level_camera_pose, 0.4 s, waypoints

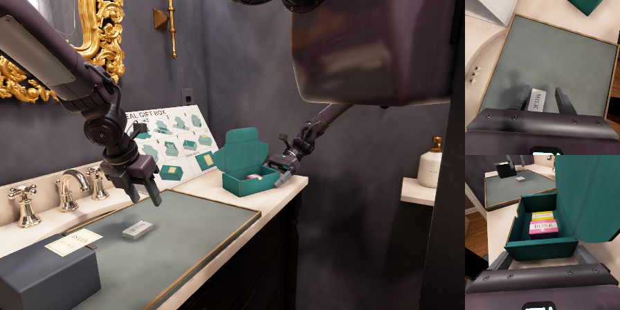R 114 329 938, -74 49 -46, -53 0 85, 106. L -213 254 611, 15 91 40, 94 0 -35, 52. Base. Camera 344, -1 24 97, 100 3 0
R528582485426549454447500585106 L447563403515591540594500465052 B500500500

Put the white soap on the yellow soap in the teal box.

R528582485426549454447500585103 L441564396520590538588500453052
